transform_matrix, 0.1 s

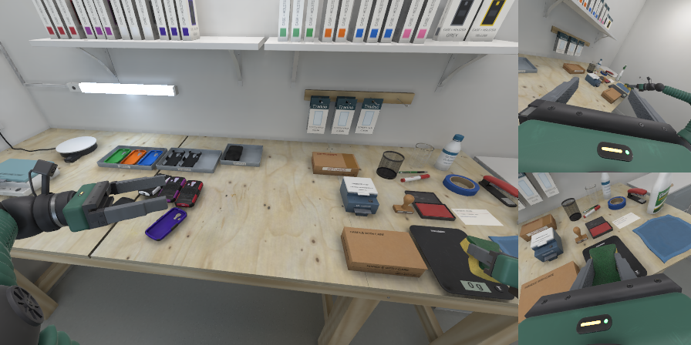R 589 -334 1038, 82 0 -57, 0 -100 0, 45. L 346 363 1186, 73 -68 -7, -65 -72 25, 110. Base. Head 23 36. Camera 112 35 1488, 74 32 -59, 40 -92 0
right matrix: 0.575 0.003 0.818 0.589 0.001 -1.000 0.003 -0.334 0.818 -0.001 -0.575 1.038; gripper: 0.045
left matrix: 0.223 -0.650 0.726 0.346 0.137 -0.716 -0.684 0.363 0.965 0.252 -0.071 1.186; gripper: 0.110
base: 0.000 0.000 0.000
head: 0.408 0.634

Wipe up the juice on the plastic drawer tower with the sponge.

right matrix: 0.575 0.002 0.818 0.589 0.000 -1.000 0.003 -0.334 0.818 -0.002 -0.575 1.038; gripper: 0.043
left matrix: 0.222 -0.651 0.726 0.346 0.136 -0.716 -0.684 0.362 0.965 0.251 -0.071 1.186
